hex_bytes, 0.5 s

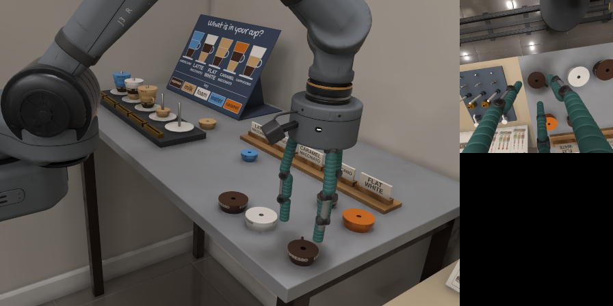R 147 368 608, 0 100 0, -94 0 35, 66. Base. Camera 444, 2 39 92, 100 -5 0

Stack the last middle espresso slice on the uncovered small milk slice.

8077FC8628008008007C5800800800
